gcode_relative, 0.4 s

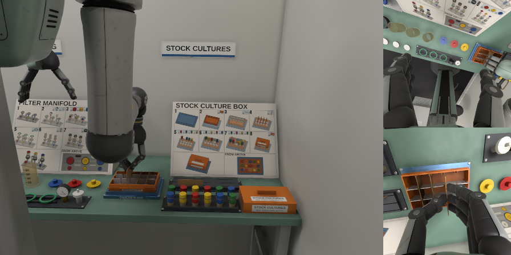R 421 -234 95, -7 13 -99, 22 97 11, 0, tips 0 -8 145, 23 7 146, 0 7 147, -23 7 147. L 485 14 334, 0 0 -100, 0 -100 0, 126, tips 0 76 145, 23 -74 147, 0 -74 147, -23 -74 147. Base. Camera -487 -269 529, 93 -18 -32, -19 -98 1

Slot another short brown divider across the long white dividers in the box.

T1 G91 G1 X1.7 Y-0.4 Z-7.2 A-0.6 B1.6 C0.6 S0.0
